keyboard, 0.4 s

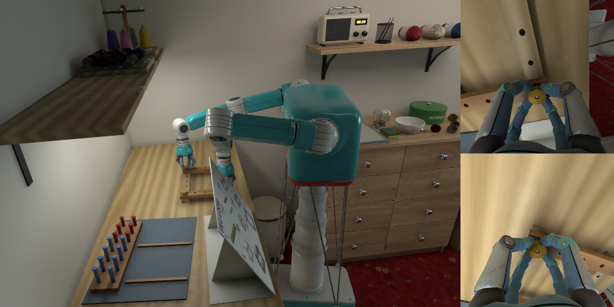R -253 745 1391, 1 100 -1, 94 -1 -33, 19, tips 0 -15 122, 15 0 122, 0 18 122, -17 0 122. L -55 743 1179, 0 100 0, 81 0 59, 20, tips 0 16 122, 17 0 123, 0 -17 122, -17 0 122. Base. Camera 792, -2 44 90, 100 5 0

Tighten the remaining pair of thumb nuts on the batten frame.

R> e24 x15 thumb 0 -1 0 L> e24 x15 index 0 -1 0 ring 0 -1 1
